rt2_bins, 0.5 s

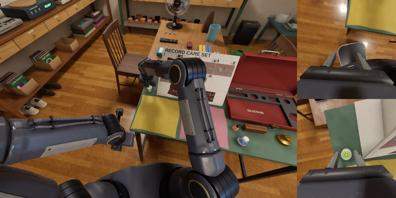R 649 -109 32, 23 -12 -97, -46 -89 0, 46. L 268 66 102, 17 -6 -98, -29 -96 0, 64. Base. Head -9 52. Camera 48 -11 675, 61 -9 -78, -15 -99 0

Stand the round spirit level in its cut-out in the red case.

0 125 129 141 128 128 128 194 128 128 128 128 128 128 105 128 128 128 128 128
